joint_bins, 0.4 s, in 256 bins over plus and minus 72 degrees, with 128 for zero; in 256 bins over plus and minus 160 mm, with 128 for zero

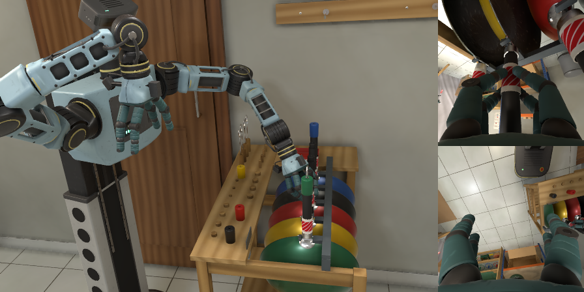R joints 153 59 -117 106 127 -109 -44, 368 -272 493, 0 0 -100, 0 100 0, 112, tips 19 -66 131, 19 66 131, -19 66 131, -19 -66 131. L joints 76 52 -99 96 -123 41 128, 586 203 121, 52 -20 -83, 36 93 0, 7, tips 23 10 130, 19 -13 130, -19 -13 132, -19 13 132. Torso joints 733. Base. Camera 946 -973 847, -45 80 -40, 88 46 -8

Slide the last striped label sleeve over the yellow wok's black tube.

128 128 128 128 128 128 128 255 128 128 128 128 128 128 128 128 128 128 128 128 124 126 128 125 123 125 130 0 128 128 128 128 128 128 128 128 128 128 128 128 128 128 128 128
